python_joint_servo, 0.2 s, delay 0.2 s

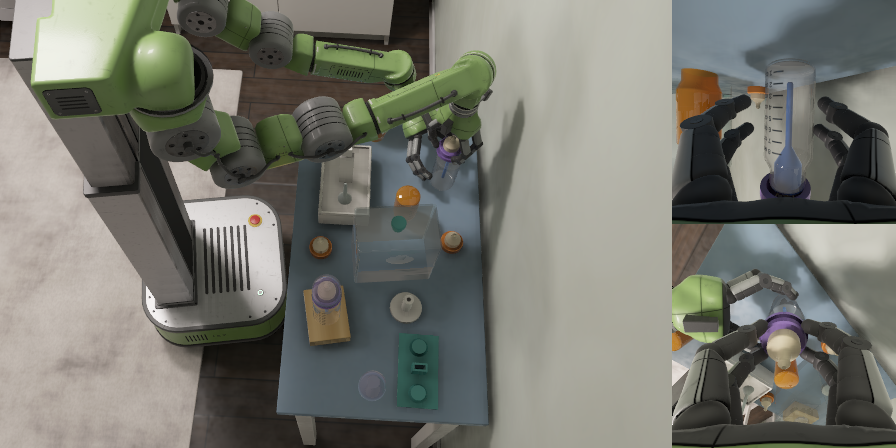R joints -13 26 49 30 132 129 -161, 651 -77 162, 1 -2 -100, 60 -80 2, 35, tips 20 -24 145, 18 27 147, -18 26 147, -18 -27 146. L joints -8 10 30 40 85 -69 -159, 646 -72 62, 34 -83 -44, 93 38 0, 74, tips 18 45 147, 18 -45 147, -18 -45 147, -18 45 147. Torso joints 757. Base. Camera 286 -808 1407, 6 41 -91, 99 -12 1
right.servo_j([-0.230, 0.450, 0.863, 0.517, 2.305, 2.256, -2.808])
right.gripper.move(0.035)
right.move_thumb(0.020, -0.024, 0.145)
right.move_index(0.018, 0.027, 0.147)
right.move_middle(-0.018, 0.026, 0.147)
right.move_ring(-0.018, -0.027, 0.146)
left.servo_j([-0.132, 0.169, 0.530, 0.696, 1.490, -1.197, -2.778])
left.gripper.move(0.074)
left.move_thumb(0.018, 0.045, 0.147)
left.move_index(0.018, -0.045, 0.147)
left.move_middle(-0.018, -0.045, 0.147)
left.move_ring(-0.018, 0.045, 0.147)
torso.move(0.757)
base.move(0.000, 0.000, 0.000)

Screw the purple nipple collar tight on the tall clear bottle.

right.servo_j([-0.237, 0.469, 0.828, 0.507, 2.310, 2.235, -2.795])
right.gripper.move(0.021)
right.move_thumb(0.019, 0.005, 0.132)
right.move_index(0.018, -0.020, 0.121)
right.move_middle(-0.018, -0.019, 0.121)
right.move_ring(-0.018, 0.018, 0.122)
left.servo_j([-0.132, 0.178, 0.526, 0.689, 1.490, -1.198, -2.777])
left.move_thumb(0.018, 0.045, 0.146)
left.move_index(0.018, -0.044, 0.147)
torso.move(0.756)
